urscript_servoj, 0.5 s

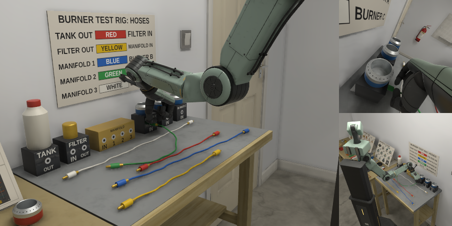R joints 40 23 76 -37 -91 90, 452 -478 41, 11 -10 -99, -65 -76 0, 3, tips 19 40 126, 24 69 130, 8 54 76, -14 51 68. Torso joints 791. Base. Camera 304 675 383, 8 -96 -25, -100 -8 -2
servoj([0.7046, 0.4063, 1.3290, -0.6472, -1.5809, 1.5636])
rq_move(249)
set_thumb([0.019, 0.040, 0.126])
set_index([0.024, 0.069, 0.130])
set_middle([0.008, 0.054, 0.076])
set_ring([-0.014, 0.051, 0.068])
set_torso([0.791])
set_base([0.000, 0.000, 0.0000])

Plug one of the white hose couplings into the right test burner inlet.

servoj([0.8246, 0.4859, 1.2861, -0.6594, -1.7688, 1.7550])
rq_move(208)
set_thumb([0.022, 0.027, 0.129])
set_index([0.023, 0.084, 0.130])
set_middle([0.008, 0.053, 0.089])
set_ring([-0.014, 0.049, 0.079])
set_base([0.000, 0.000, -0.0003])
